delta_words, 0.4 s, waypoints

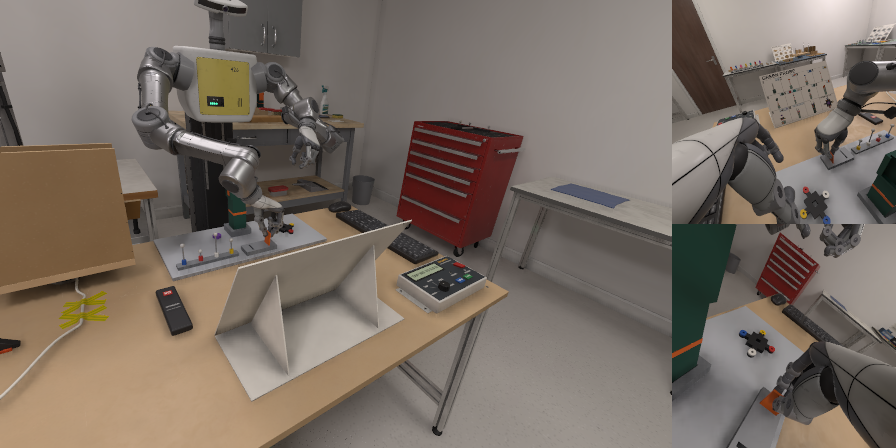R -176 489 960, 0 100 0, 77 0 64, 0, tips 17 44 134, 25 59 135, 6 59 135, -11 43 68. L -110 313 1154, -33 91 -24, -60 0 80, 22, tips 15 -24 122, 17 -78 123, 7 -47 80, -11 -44 71. Base. Camera 557, 4 42 91, 100 -10 0

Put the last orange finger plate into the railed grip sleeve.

R up 26t502516494i498491497m499492496r500501495 L right 0 close 1t500500500i500500500m500500500r500500500 B500500500
